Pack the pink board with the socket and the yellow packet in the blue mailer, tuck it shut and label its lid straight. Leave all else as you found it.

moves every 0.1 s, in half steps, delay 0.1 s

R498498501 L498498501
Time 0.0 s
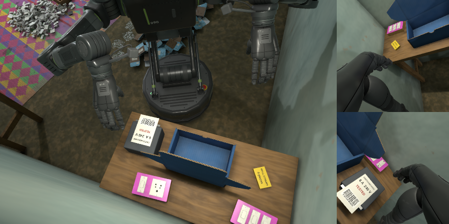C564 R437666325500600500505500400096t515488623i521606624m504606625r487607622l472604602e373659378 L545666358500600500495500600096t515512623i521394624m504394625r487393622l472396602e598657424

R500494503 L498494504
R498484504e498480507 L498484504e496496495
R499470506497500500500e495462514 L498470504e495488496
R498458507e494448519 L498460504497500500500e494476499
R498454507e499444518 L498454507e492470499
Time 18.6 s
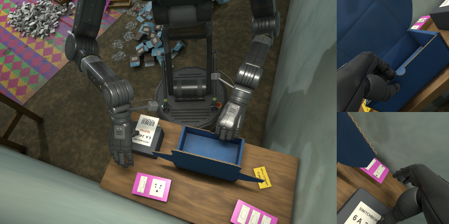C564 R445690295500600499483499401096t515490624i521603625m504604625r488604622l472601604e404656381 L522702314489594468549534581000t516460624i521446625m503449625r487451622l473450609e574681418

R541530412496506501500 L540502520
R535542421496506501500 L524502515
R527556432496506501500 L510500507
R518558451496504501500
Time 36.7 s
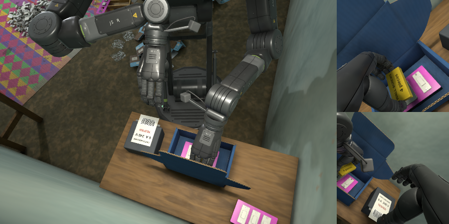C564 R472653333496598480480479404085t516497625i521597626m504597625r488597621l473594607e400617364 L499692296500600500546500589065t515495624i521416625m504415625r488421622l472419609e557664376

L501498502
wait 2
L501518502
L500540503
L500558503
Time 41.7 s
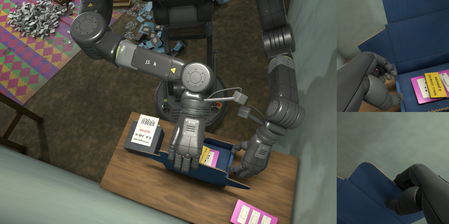C564 R492655279488594467482465408007t515535625i521557626m504559625r488562621l473562609e432614356 L525690287459591512521497598036t515480624i521428625m504429625r488429622l472427609e568663379

Rt500505500i500494500m500495500r500496500l500495500 L498518501t500496500i500503500m500502500
Rt500500499i500498499m500495500r500496500l500495500 L497516502t499500500i500500501m500499500
Rt500505498i499496498m500500499r500493500l500493500 Lt500496500i500501500m500501500
Rt501511496i499494498m500500499r500490500l500493500 Lt500501500i500499500m500499500
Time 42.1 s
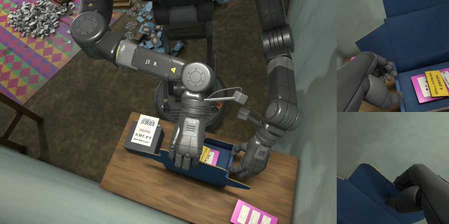C564 R493655279488594467482465408001t515537625i521553626m504553625r488556622l472554610e432614356 L525693287459591512521497598032t515476624i521430625m504430625r488429622l472427609e568664380

Rt501516495i499491497m500499499
Rt501516495i499490497m500498499l501498499
Rr500498499
R498500504491502502500r500498499 L500506503
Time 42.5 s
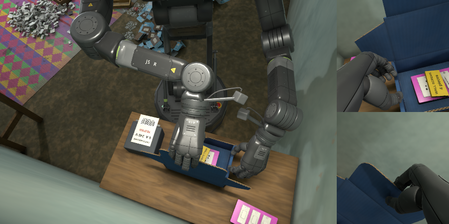C564 R493655279488594467482465408000t515538625i521553626m504552624r487550622l472551609e432614356 L525693287459591512521497598033t515477624i521429625m504429625r488429622l472427609e568664380

R499504506484502505500 L498516501
R502506513474500509500i500491496l499500500 L497520502
R505508516470500513500 L497516502500502500500
R504510519465500514500 L498508501
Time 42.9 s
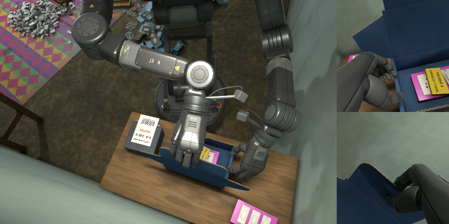C564 R493655280484588456483454413000t515538625i521553626m504552624r487549622l472551609e432615356 L525696287459591512521497598033t515478624i521429625m504429625r488429622l472427609e567665380

R504510519465500514500
R503512518464500512500e514516502 Lt499499500
R505514516464500512500r501497499l501498500 L497504502
R505514516464500515500 Lt498499501
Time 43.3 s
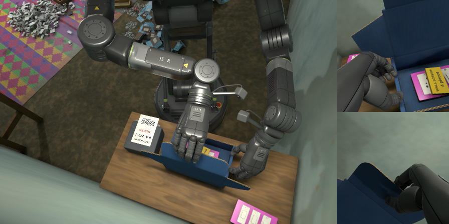C564 R494656283477574437488433427000t515538625i521553626m504552624r487550622l472552609e434619357 L525697287459591512522497598034t516478624i521429625m504429625r488429622l472427609e567664380

R506516518464500515500e523538508
R504516519464500512500e518548511 Lt497499500
R504516519464500512500e516556515 Lt497499500
R506518521465500514500e518558517
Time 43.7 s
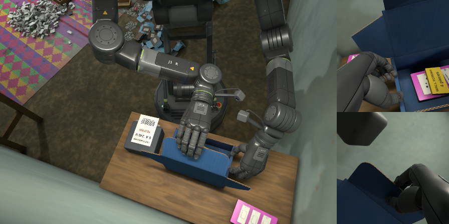C564 R495657286471555421494417445000t515539625i521553626m504552624r487550622l472551610e438625358 L525696287459591512522497598033t516478625i521429625m504429625r488429622l472427609e567664380

R507522522464500515500e523560520
R506526525462500513500e524562525
R508530527464500512500e527564530 Lt497498499
R509542528464500512500r501496498l502497499e530568537
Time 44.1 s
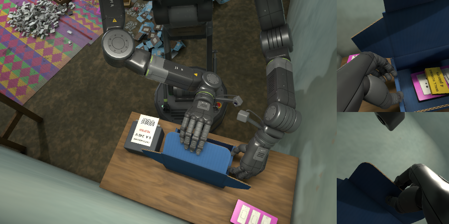C564 R497661290467528410504405469000t515539624i521554626m504553624r487550622l472551610e443639363 L525696287459591512522497598033t516478625i521429625m504429625r488429622l472427609e567664380

R509550528467500512500e538568541
R506550521473498510500e536562541 Lt497499500
R501544512480498507500t501512495i499489496m500498499l499500500e533552538
R498530504e521534524
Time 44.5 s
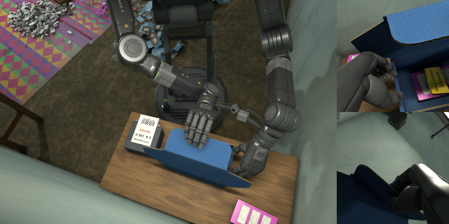C564 R498668294466507406511401489000t515540624i521554626m504553624r488549622l473549609e449650371 L525696287459591512522497598033t515477624i521429625m504429625r488429622l472427609e567664380

R498516501496500501500
R497506500500500500500
Lt496499500
hold
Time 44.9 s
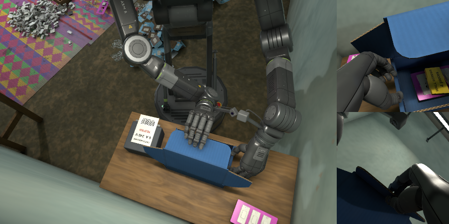C564 R498669295466505406511401491000t516539624i521554626m504553624r488549622l472549609e450652372 L525696287459591512522497598033t515477624i521429625m504429625r488429622l472427609e567664380

R497502500506500498500t500507498i499495498m500499500r500499499
R498496501510500497500t499500500i500500501m500500501r500501500
R501490504515500496500t500499500i500501500m500501500l500501500e475500494
R499486506516500495500t500498500i500501500m500502500r500501500l500502500e474502495 Lt497498499
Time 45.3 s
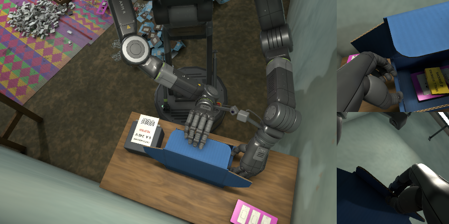C564 R498669295466509406510401487001t515539624i521556627m504554625r488551622l472549609e449652372 L525696287459590512522497598033t515477625i521429625m504429625r488429622l472427609e567664380

R501482512518500491500t500498500i500501499m500502499r500502500l500503500e473504498
R505476516521500492500t500497500i500502499m500503499r500503500l500504500e472504499
R507472522521500492500t500492500i500510499m500508500r500510500l500510500e470510503
R506468525524500492500t500487500i500515498m500514501r500519499l500515500e475514506
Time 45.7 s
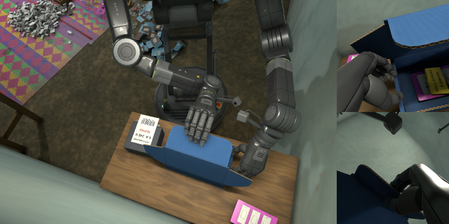C564 R499666297467523408506404474007t515536624i521559626m504557624r487554622l472553609e443652371 L525696287459590513522496597034t515478624i521429625m504429625r488429622l472427609e567664380

R506462528526500491500t500488500i499516498m500513501l500517500e479512506
R508456527527500490500i500506499m500509500e486500498
R502458529528500487500i500499501m500503500r500503500l500507500
R493462530527498482500m501500500
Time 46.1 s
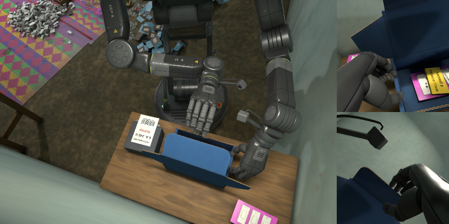C564 R501659303469541414500410457035t515523624i521574625m504572625r487572621l472571609e439654371 L525696287459590513522496597033t515478624i521429625m504429625r488429622l472427609e567664380

R481470532525496476500r500499500
R468480531524494472500m500499500 Lt496497500
R456486528524494472500i500499500
R444492522524494472500
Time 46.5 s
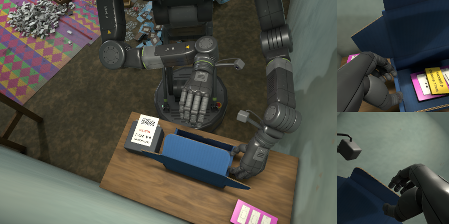C564 R497655309480560423487420441034t515522624i521571626m504571625r487571621l472573609e433654372 L525696287459590512522496597033t515478624i521429625m504429625r488429622l472427609e567664380

R435494514524494472500e429508516
R426498505523494470500e420504520
R419500499523494470500e415502524 L500494503t497497500
R418506494523494470500e416502531 L500474503
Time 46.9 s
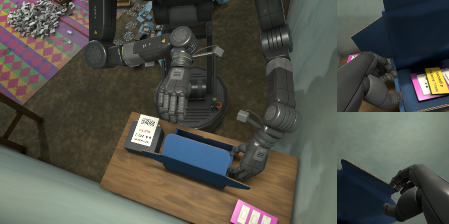C564 R485654311497575434476435428033t515522624i521571626m504571625r487571621l472573609e419656375 L525696287459590513522496597033t515477625i521429625m504429625r488429622l472427609e567664380

R417508490524494472500 L504444499498502504500
R418508484524494472500 L512414496496506508500t502501500
R422512479524494472500 L521404484497510512500t503502500
R427516473524494469500 L527402462496512515500
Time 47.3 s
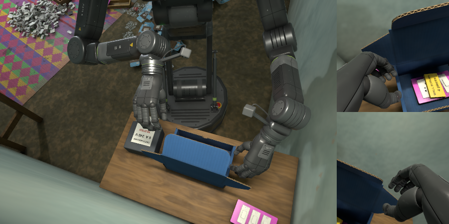C564 R469657309515584448468454417033t515522624i521571626m504571625r487571621l472573609e402656382 L526685287457589512525498597031t513475624i521429625m504429625r488429622l472427609e569662379

R435520467523494470500e440482527 L523416438496512515500
R446522461523494470500 L517436422498512514500t500501500
R457524460524494472500 L509454423498510511500
R470526457522492473500 L505468436497506510500
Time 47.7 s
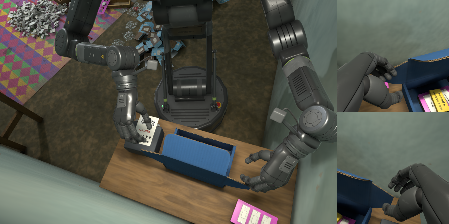C564 R457662301537586465465479409033t515522624i521571626m504571625r487571621l472573609e389653387 L530669272448584515533503594033t515477624i521429625m504429625r488429622l472427609e566643363

R481524462519494476500 L502484459498504507500
R490518470516496481500 L502494483
R495512484510498487500
R498504494
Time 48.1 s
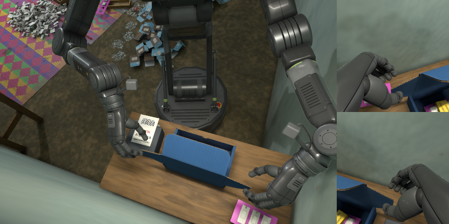C564 R455667294550583477466494406033t515522624i521571626m504571625r487571621l472573609e389652387 L530667266446583516535505593033t515477624i521429625m504429625r488429622l472427609e562633358

R500500500
hold
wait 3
L501498504
hold
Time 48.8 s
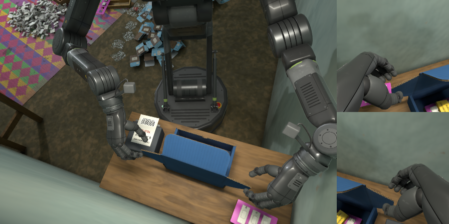C564 R455667294550583477466495406033t515522624i521571626m504571625r487571621l472573609e389652387 L531667266446583515535505594033t515477624i521429625m504429625r488429622l472427609e562633358

hold
hold
R510516493500500497500t500505500i500494500m500495500r500495500l500495500 L487516502502500499500t500494500i500505500m500505500r500506500l500505500
R519534486502500496500 L474534502504500499500
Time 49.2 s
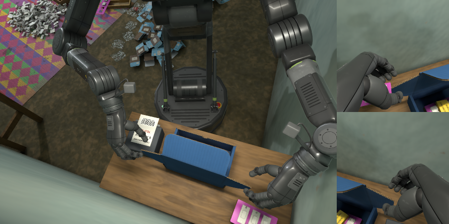C564 R455667294550583477466495406033t515523624i521570626m504571625r487571621l472573609e389652387 L531667266446583515535505594033t515477624i521429625m504429625r488429622l472427609e562634358

R526546485t500505500i500494500m500495500r500495500l500495500 L466544505i500505500m500505500r500506500l500505500
R524540489t500504500i500494500m500495500r500495500l500495500 L470538507t500495500i500505500m500505500r500506500l500505500
R516524495t500504500i500494500m500495500r500496500l500495500 L482526509t500496500i500505500m500505500r500506500l500505500
R508508501t500504500i500494500m500495500r500495500l500494500 Lt500496500i500505500m500505500r500506500l500505500
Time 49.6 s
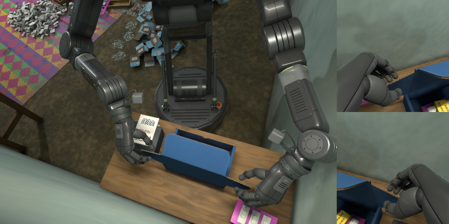C564 R460676291552583478466496406019t515529624i521562626m504564625r487564621l472566609e394655386 L525676267446583517535503594018t515470625i521436625m504437625r488438622l472434609e559635358

Rt500504500i500493500m500495500r500495500l500494500 Lt500495500i500505500m500505500r500506500l500505500
Rt500504500i500493500m500495500r500495500l500494500 Lt500495500i500505500m500505500r500506500l501505500
Rt500504500i500493499m500495500r500495500l500494500 Lt500495500i500505500m500505500r500506500l501505500
Rt500505500i500498499m500495500r500495500l500494500 Lt500495500i500505500m500505500r500505500l500505500
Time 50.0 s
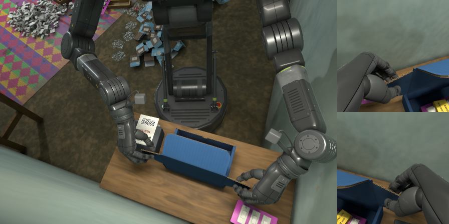C564 R460676291552583478466496406007t515534624i521554626m504558625r487558621l472559609e395656386 L524676267446583517535503594007t515464625i521442626m504443625r488445622l472441609e558636358

Rt500505500m500495500r500495500l500495500 Lt500495500i500505500m500505500l500505500
Rt500505500m500495500r500495500 Lt500498499i500502499m500501499r500502499l500506500
Rt500501500i500498500m500500499r500495500l500496500 Lt500494498i500502499m500500499r500503499
Rt500505498i499495499m500499499r500495500 Lt501489496i500503498m500501499
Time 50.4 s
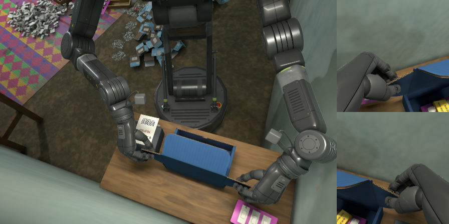C564 R460676291552583478466496406001t515538625i521554625m504553626r487552622l472553610e395656386 L525676267446583517535503594001t515463625i521447625m504447625r487448622l472447609e558636358

Rt501510496i499493497m500498498r500498499 Lt501487495i500505498m500502499r500503499
R500498503500502500500t501512495i499493497r501498499 Lr501504498
R502498506498510501500t501513495i500492497m501497499r501498499l500498500 L503498508498492501500i499506498m501503499
R504498512497518502500t501512496r500498499 L505498514496482501500t501489496
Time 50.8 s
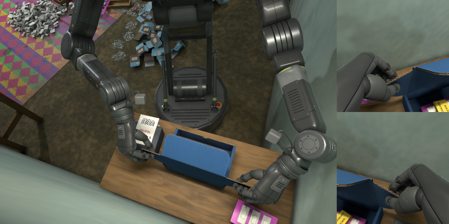C564 R460676291551583477465496406000t516539624i521552625m504552624r487551622l472550610e395656386 L524676267446583517535503594000t515461624i521447625m504447625r487448622l472449609e558636358

R509500518494526502500r500498499e518518504 L506500521494474502500r500503499
R512502523494532502500m500498499 L506500525492468503500
R514502522492534503500 L505502526492464503500
R514502522492536503500 L503502528492464503500
